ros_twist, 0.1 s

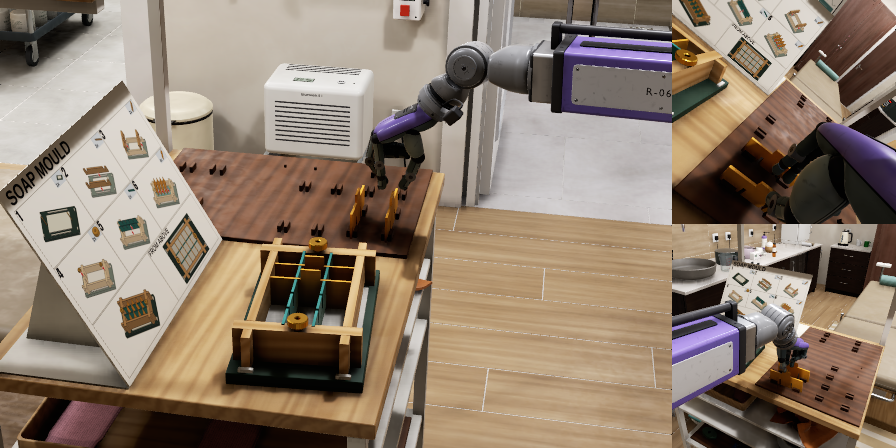R 592 -267 92, 1 0 -100, 95 -31 1, 18, tips 15 31 122, 24 64 123, 6 64 123, -8 31 78, -18 32 70. Base. Camera 880 1364 851, -11 -89 -45, -99 11 1

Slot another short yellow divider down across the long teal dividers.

twist: {linear: {x: 0.000, y: 0.000, z: 0.000}, angular: {x: 0.00, y: 0.00, z: 0.00}}
gripper: {position: 0.018}
thumb: {thumb_x: 0.000, thumb_y: 0.000, thumb_z: 0.000}
index: {index_x: 0.000, index_y: 0.000, index_z: 0.000}
middle: {middle_x: 0.000, middle_y: 0.000, middle_z: 0.000}
ring: {ring_x: 0.000, ring_y: 0.000, ring_z: 0.000}
little: {little_x: 0.000, little_y: 0.000, little_z: 0.000}
cmd_vel: {linear: {x: 0.000, y: 0.000}, angular: {z: 0.00}}
